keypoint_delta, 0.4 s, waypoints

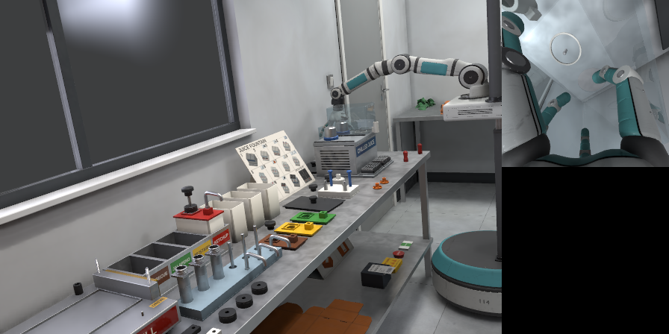R 459 488 2787, -9 99 6, -82 -11 56, 158, tips 0 -114 131, 32 -12 145, 60 83 139, -61 83 139, -31 -13 144. Base. Camera 616, -3 21 98, 99 14 0

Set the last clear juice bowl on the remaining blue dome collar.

R528384481501500499500500499t500491493i515499501m509510490r492513489l482498503 B500500500
